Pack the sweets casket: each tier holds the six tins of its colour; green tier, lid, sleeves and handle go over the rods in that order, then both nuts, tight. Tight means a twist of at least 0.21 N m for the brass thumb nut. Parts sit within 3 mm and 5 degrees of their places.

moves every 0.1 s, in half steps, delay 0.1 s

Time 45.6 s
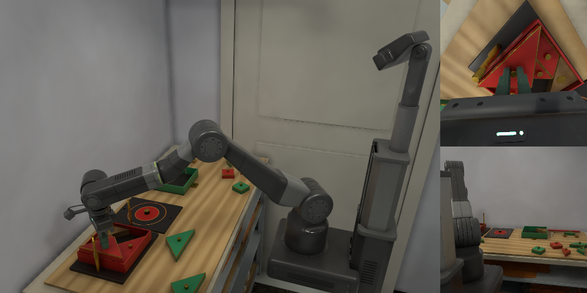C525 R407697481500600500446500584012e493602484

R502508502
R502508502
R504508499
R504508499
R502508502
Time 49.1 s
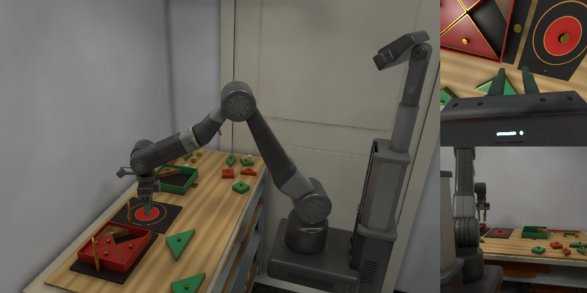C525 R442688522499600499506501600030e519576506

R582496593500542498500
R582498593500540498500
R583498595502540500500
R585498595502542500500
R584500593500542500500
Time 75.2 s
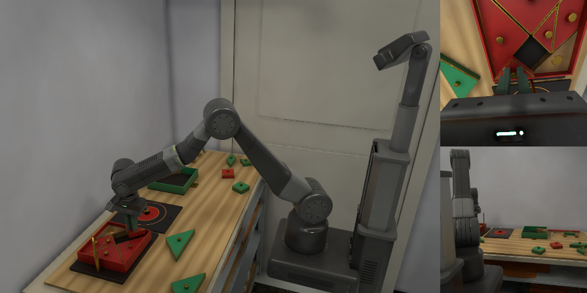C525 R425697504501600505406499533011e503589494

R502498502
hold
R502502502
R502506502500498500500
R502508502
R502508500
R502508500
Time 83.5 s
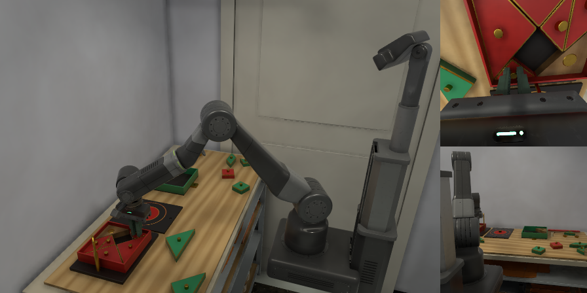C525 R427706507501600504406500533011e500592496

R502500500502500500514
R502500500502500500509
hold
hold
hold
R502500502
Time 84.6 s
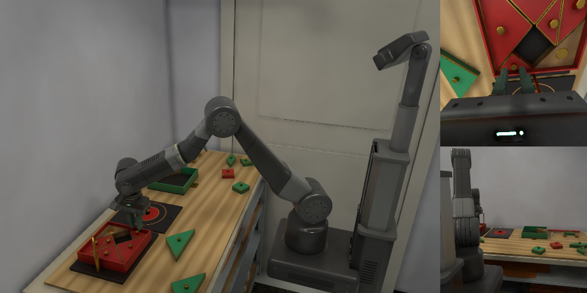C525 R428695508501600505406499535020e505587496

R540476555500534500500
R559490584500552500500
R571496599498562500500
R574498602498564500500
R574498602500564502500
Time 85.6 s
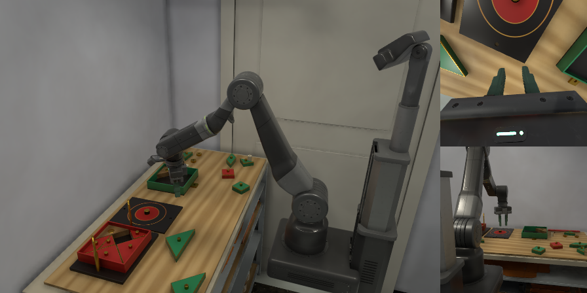C525 R463692558502600500490500599030e523575521

R574500602502564500500
R572502603502566502500
R573504600502566502500
R573504600500564500500
R573506600500564500500
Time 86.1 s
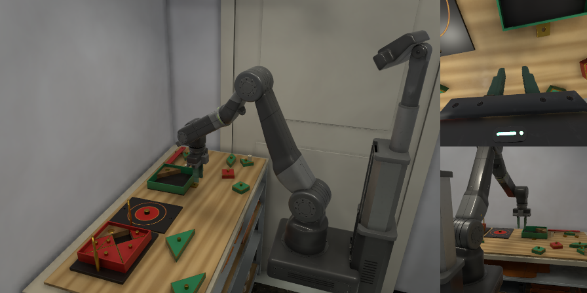C525 R483693586501600499550500587030e530574535

R574510602502564500500
R571512601502564502500
R571514601502564502500
R571516601502564500500
R568516595502560500500
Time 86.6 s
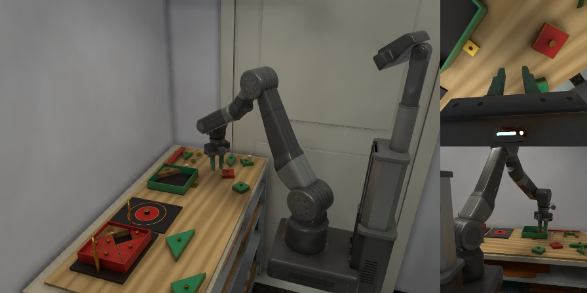C525 R503697615500600499591500541030e536579552

R558516578502550500500
R543512556502538500500
R520504527502520500500
hold
hold
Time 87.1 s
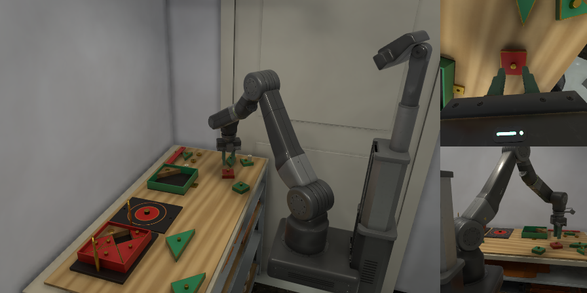C525 R512700628500600500599500513030e539583561

hold
R502498498
hold
R501498496
R499498494
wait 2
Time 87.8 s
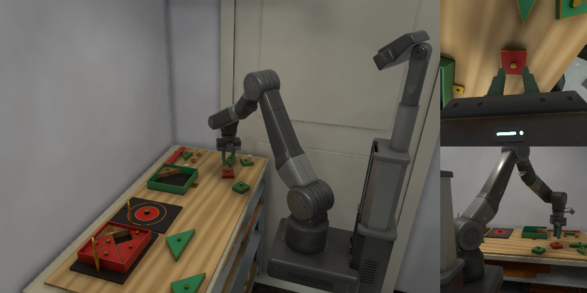C525 R512700628500600500599500513030e538583560

R502516498
R502536498
R502542498
R502536498
R501518496
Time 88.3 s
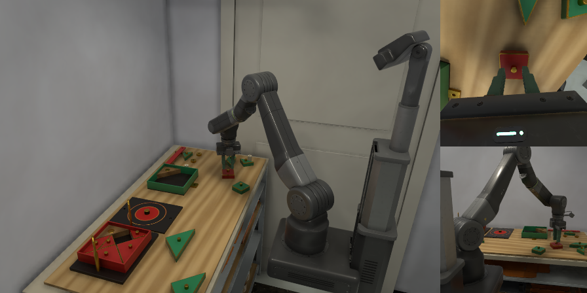C525 R512707628500600500599500513030e536587564

R502504498
R502498498
R502498498502500500470
hold
hold
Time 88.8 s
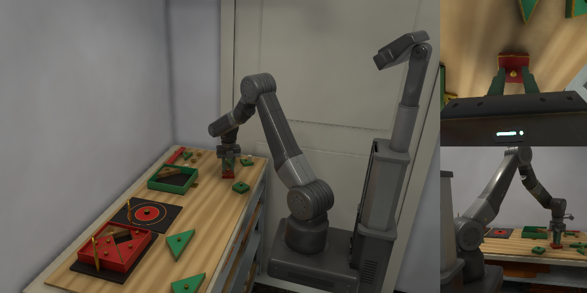C525 R512709628500600501599500513030e536587564

hold
hold
hold
hold
hold
R492470485500494500500
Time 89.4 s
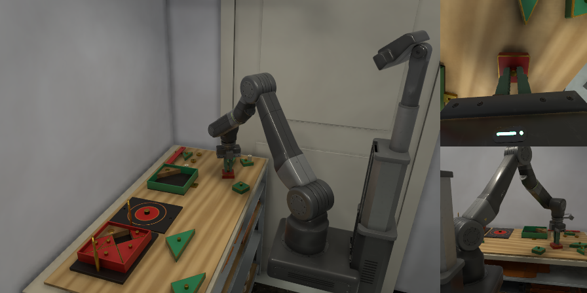C525 R512709628500600501599500513012e536587564

R480438471500488500500
R464418451500478500500
R452414434500470500500
R445412427500466500500
R442414424498466500500
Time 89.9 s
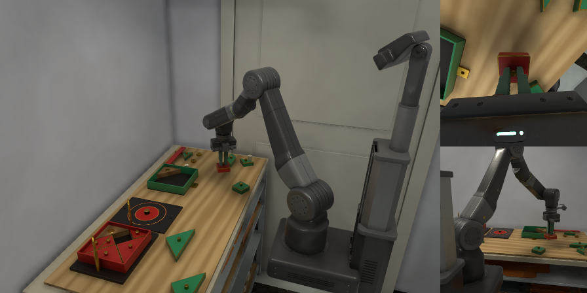C525 R503691616500600501595500532012e538576548

R440420422498464500500
R438426418500462500500
R435434413500460500500
R432444407498460500500
R430456405498458500500
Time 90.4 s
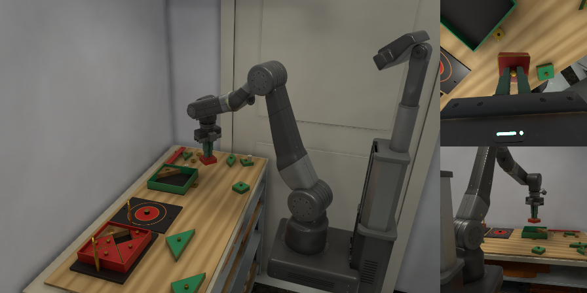C525 R485671594500600501577499564012e540569531

R427464403498456500500
R425472402500454500500
R423478402500454500500
R423484400498454500500
R423490400498454500500
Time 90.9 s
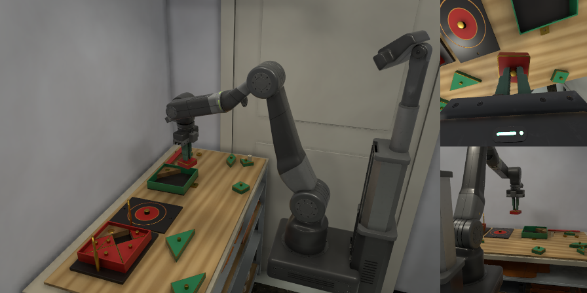C525 R464663567501600501544499590012e535568519

R425496400500454500500
R425498400500454502500
R423498400498454502500
R423500400498454500500
R425500402498454500500
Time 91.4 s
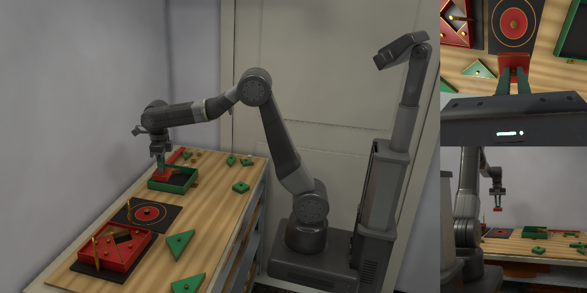C525 R443662539500600501500499600012e524573510

R425500402498454502500
R425498402500454502500
R425500402500454500500
R432506411498458500500
R443516427498466500500
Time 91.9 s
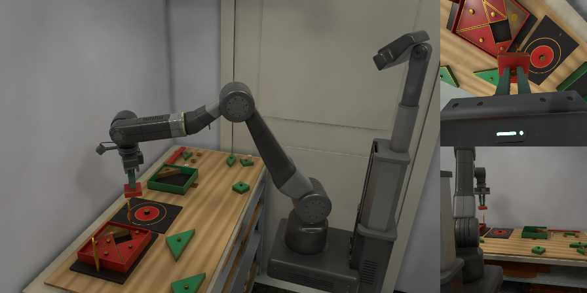C525 R421662512501600501458500591012e509583499

R467540456500480502500
R488566484500492502500
R500594498
R502612502
R502602502
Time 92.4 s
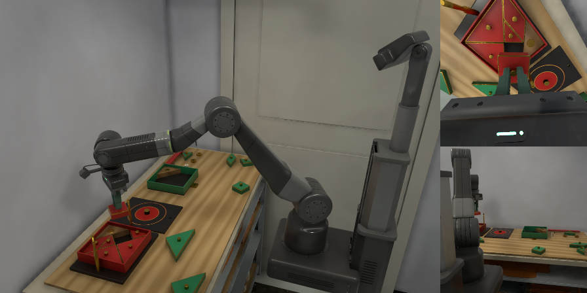C525 R415681504500600500446500584012e501591496

R505576503
R505540503
R502510502
hold
hold
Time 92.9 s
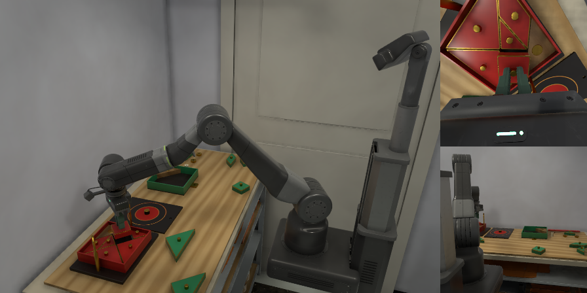C525 R415695504500600501446500584012e498594496

hold
hold
R503498504
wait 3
R504500501
R504502501
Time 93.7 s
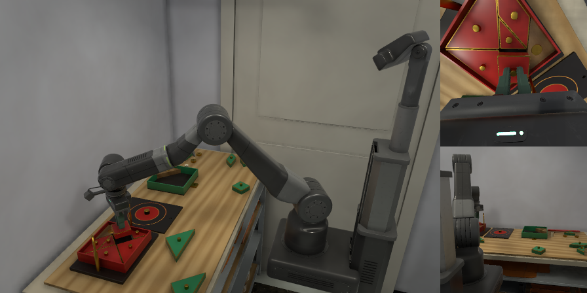C525 R415695504500600501446500584012e498594496

R504506501
R502508500
R502508500
R502508502
R504510501
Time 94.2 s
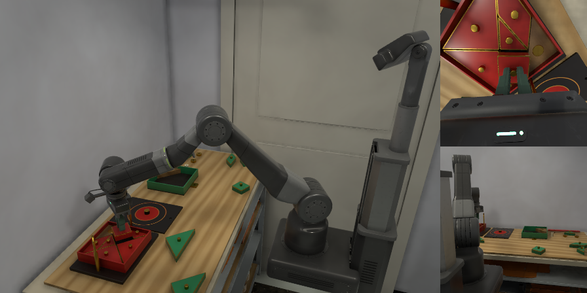C525 R415698504500600501446500584012e497595496

R502510502
R502508500
R502508500
R502508500
R502508502
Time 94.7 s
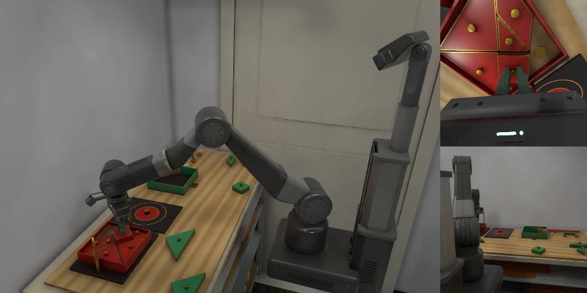C525 R415701504500600501446500584012e496597495

R502510502
R502510502
R502508502
R502508502
R502510502
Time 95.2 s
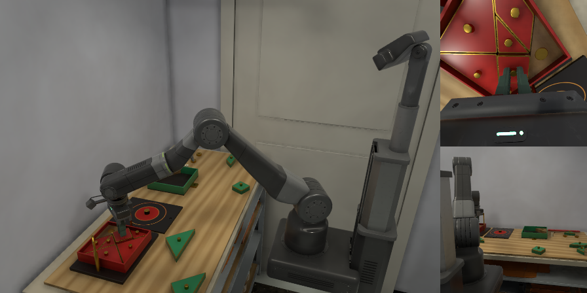C525 R415704504500600501446500584012e495598495

R502510500
R502506500
hold
hold
R502498502500500500519
hold
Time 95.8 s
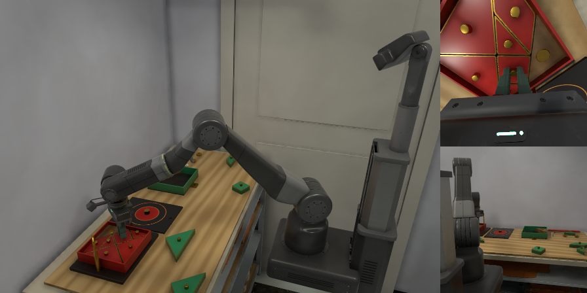C525 R415705504500600500446500584012e494599495

hold
hold
hold
hold
R502492500
R502462500
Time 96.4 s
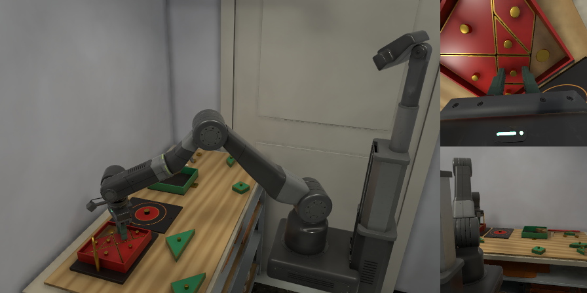C525 R415705504500600500446500584031e494598495

R502426502500500500495
R502398502
R502386500
R504388499500500500505
R505398503
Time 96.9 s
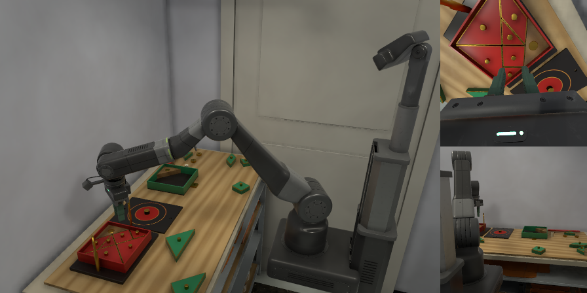C525 R415679504500600501446499584026e502589496

R509422519500504500500
R516450538500510500500
R526476569500520500500
R538490597500530500500
R544496611498532500500
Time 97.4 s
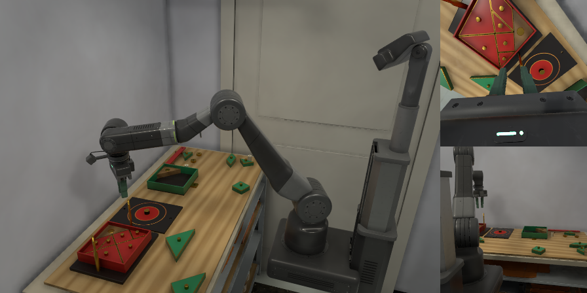C525 R420667518500600501459499591026e509583503

R545496613500532500500
R545498613500534500500
R544500611500534500500
R544508611500534500500
R542520609502532500500
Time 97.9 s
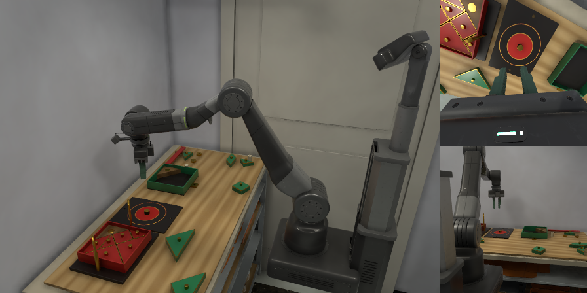C525 R432668549500600500490500599026e514580516

R542534605502530500500
R539550599500530500500
R535566590500528500500
R532576582500524500500
R531584574502522500500
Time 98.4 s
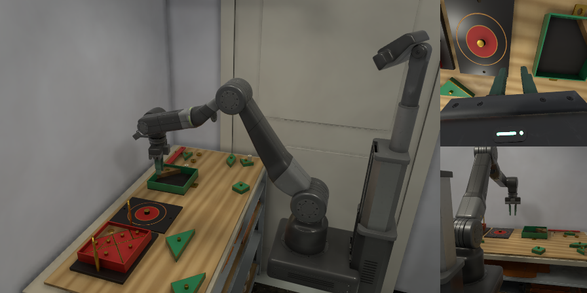C525 R442683576500600499517501599026e512585530

R528584569502520500500
R522572555500518500500
R518554542500514500500
R511526521
hold
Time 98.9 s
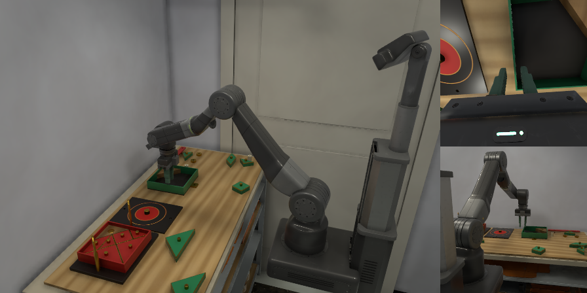C525 R447700589500600499531500595026e508592540

hold
R500498498
R496500501
R482502505
R469508509
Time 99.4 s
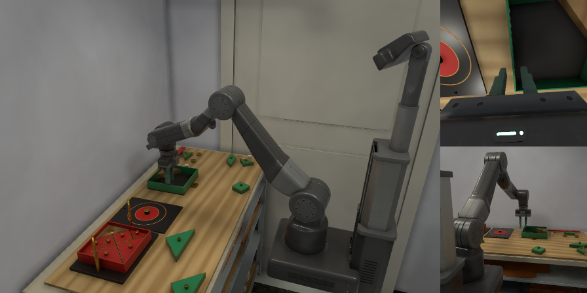C525 R445700590500600500531500595026e507593540

R473522508
R486536504
R496540501
R500534498
R500518498
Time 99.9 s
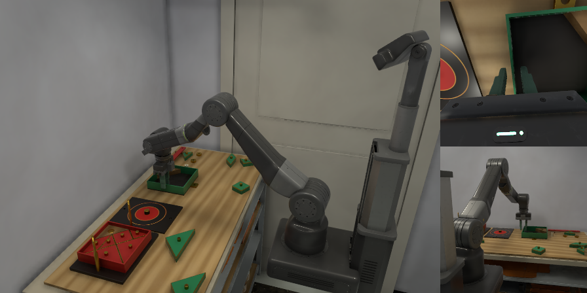C525 R441709591500600500531500595026e502600542

R502504498
hold
R502498500500500502475
hold
hold
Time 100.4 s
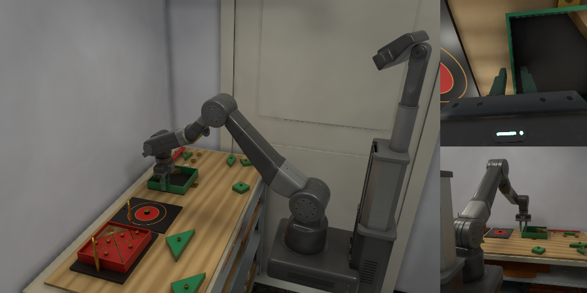C525 R441710591500600500531500595026e502600543

hold
hold
hold
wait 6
R499498496
hold
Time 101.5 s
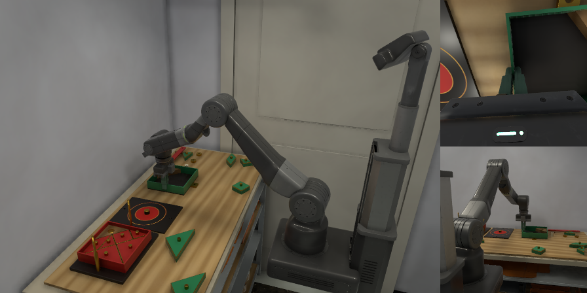C525 R441710591500600500531500595004e502600542

R501498496500500500500
hold
R502498498
hold
R501478492500496500500
R499448480500492500500
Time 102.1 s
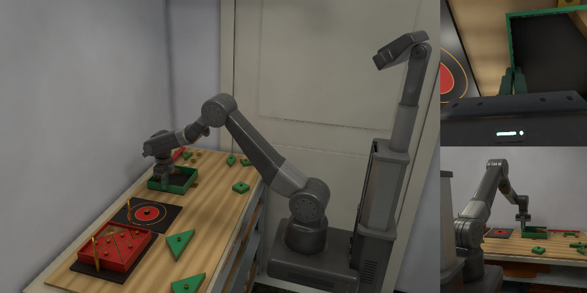C525 R441709590500600499530501596004e502599542

R498418460502484500500
R497402440502474500500
R496398428502470500500
R495400424502468500500
R494408418502464500500
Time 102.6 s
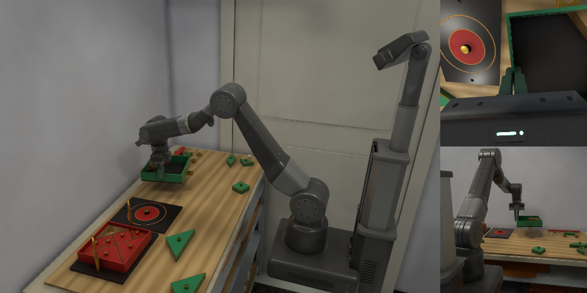C525 R440684574499600500506500600004e511585530

R493418410502462500500
R493432400502458498500
R492444392500454500500
R491458386500452500500
R493470382502450500500
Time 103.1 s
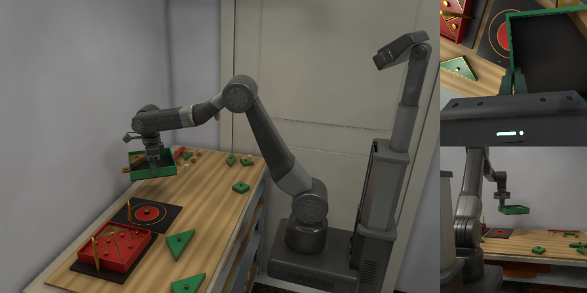C525 R437667546500600500465501594004e518577515

R491482380502448502500
R491490380500448502500
R491496380500448500500
R490500378500448500500
R490504378500450502500
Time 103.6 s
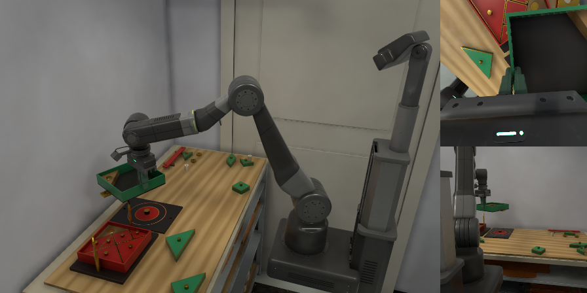C525 R434665513501600500424501564004e520575501

R493506380500450502500
R495510396500456502500
R494514416500464502500
R496510448498478502500
R499504482498492502500
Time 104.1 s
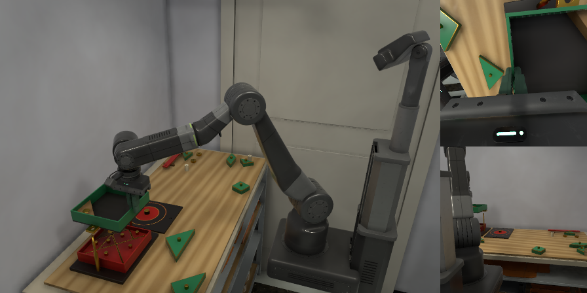C525 R432669487501600500405501532004e519577490

hold
R503496504500500502500
hold
R502498500501500504500
R502504502
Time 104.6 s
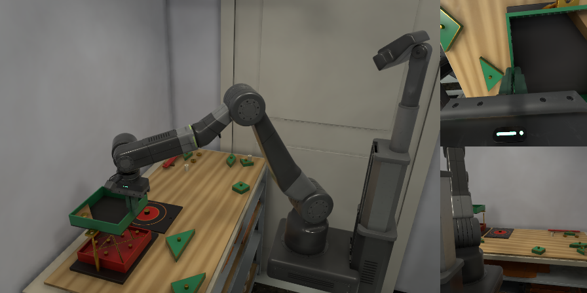C525 R432669487500600500405500531004e519577490

R503506504501500504500
R501506504
R502506502
R502506502
R502506502
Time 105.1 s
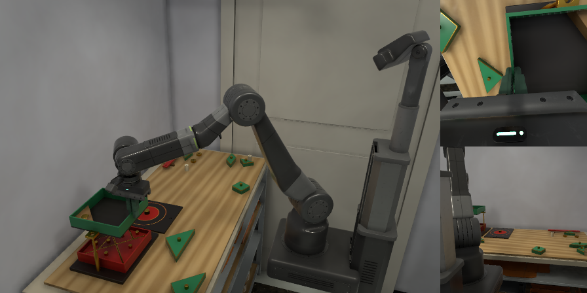C525 R432672487500600500405499531004e518577490

R502508502
R502506500
hold
hold
R502496502
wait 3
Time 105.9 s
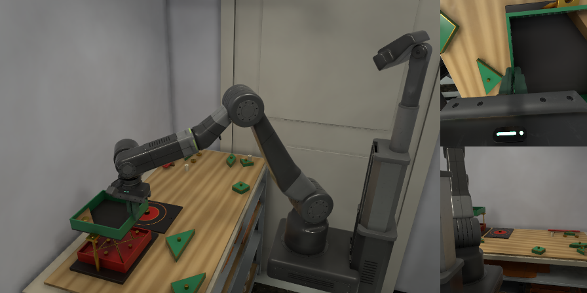C525 R432674487499600500405499531004e518578490

R503496504
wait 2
R502496502
hold
R502500502
R502520502
R502542500
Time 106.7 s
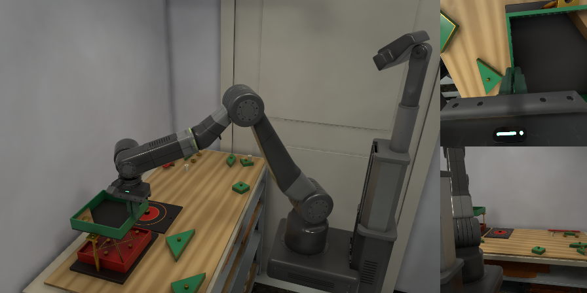C525 R432674487499600500405499531004e517578490

R502554500
R502558502
R502558502
R502556502
R502548502
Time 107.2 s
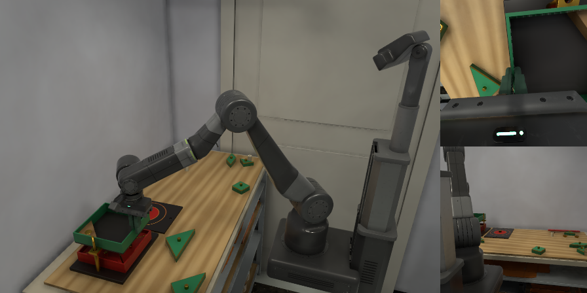C525 R432691487500600500405500531004e511583488

R502536502
R502516502
hold
R502498502
hold
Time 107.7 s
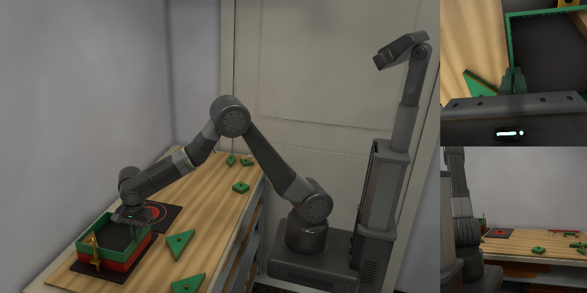C525 R432697487499600500405499531004e509585488

R502500500500500500521
hold
hold
hold
hold
R502498502
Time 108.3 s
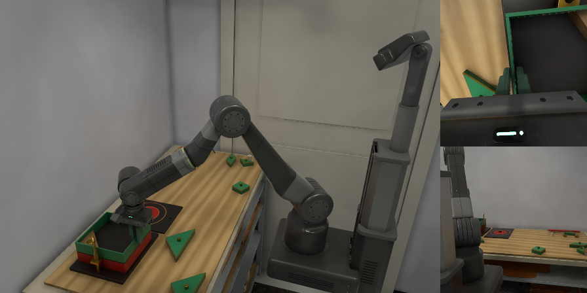C525 R432698487500600500405500531025e508585488

R502492502
R502464502
R502438502500502502505
R509434505500506500500
R520450509500514500500
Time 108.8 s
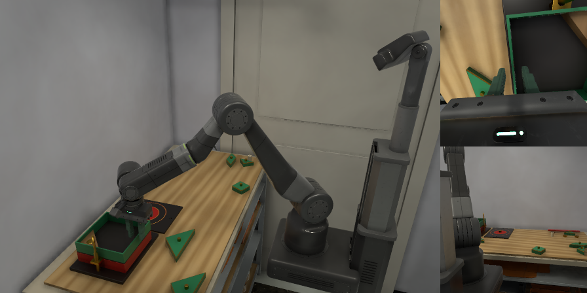C525 R433689487499600500405499532030e513581489

R544472522500538500500
R572488534500562500500
R587498542498574500500
R591510543498578498500
R587540540500574498500
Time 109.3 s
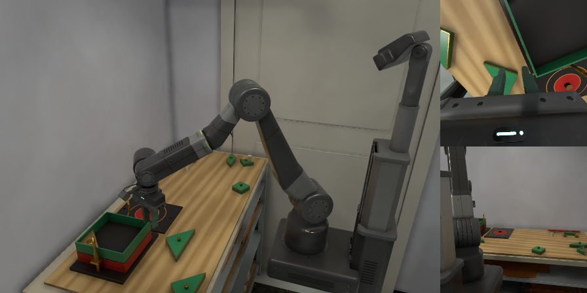C525 R449684495499600500432499574030e527572494

R576566535500566498500
R559570528500552498500
R543558520500536500500
R524532511500518500500
R508508503500506500500
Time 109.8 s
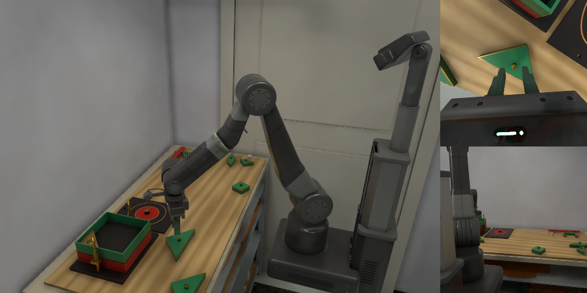C525 R465700503500600500475500597030e526572496

hold
hold
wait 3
R500500500
hold
hold
